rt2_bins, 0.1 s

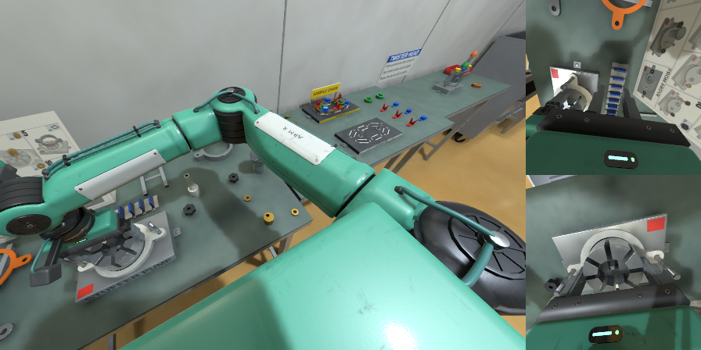R 422 218 72, 2 -1 -100, 1 100 -1, 98. L 547 340 160, 0 0 -100, 100 -2 0, 32. Base. Camera 124 -33 523, 56 -31 -77, -48 -88 0

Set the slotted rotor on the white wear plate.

0 128 128 126 128 128 128 52 128 128 128 128 128 128 181 128 128 128
